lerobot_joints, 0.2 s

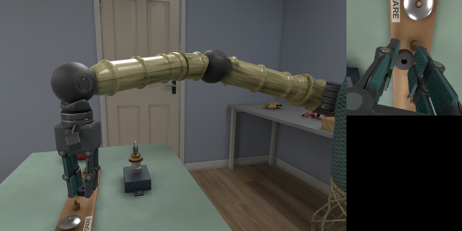R joints 106 8 60 46 120 83 -41, 997 -45 60, 0 -2 -100, 95 -30 1, 24. Torso joints 508. Camera 931 462 313, -28 -94 -19, -96 28 0
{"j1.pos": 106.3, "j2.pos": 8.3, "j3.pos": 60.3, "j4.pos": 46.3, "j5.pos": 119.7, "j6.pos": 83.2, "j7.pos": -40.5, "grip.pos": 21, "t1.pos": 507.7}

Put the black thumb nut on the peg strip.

{"j1.pos": 106.0, "j2.pos": 8.0, "j3.pos": 60.4, "j4.pos": 45.7, "j5.pos": 119.7, "j6.pos": 83.3, "j7.pos": -40.8, "grip.pos": 14, "t1.pos": 507.6}
